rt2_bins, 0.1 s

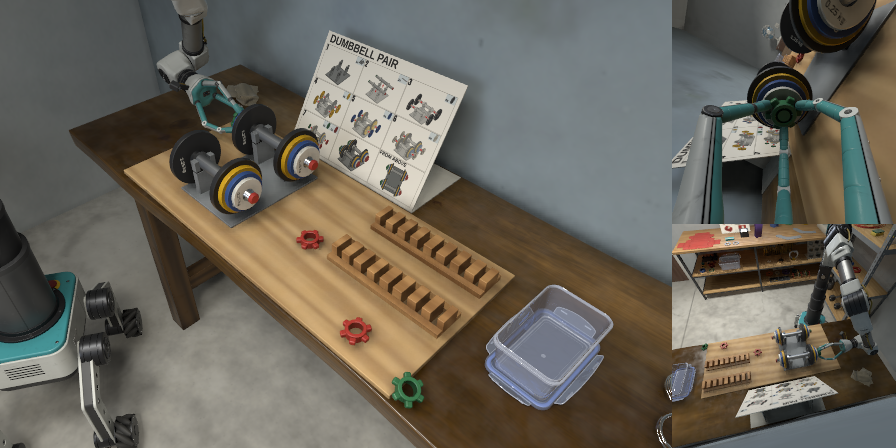R 113 -643 94, -85 -51 -14, 14 4 -99, 41, tips 0 -28 199, 23 14 200, -23 13 199. Base. Camera -1107 -601 797, 73 -18 -66, -24 -97 0

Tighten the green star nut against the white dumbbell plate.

0 129 128 128 128 128 128 196 128 127 128 128 128 128 127 129 128 128 128 128
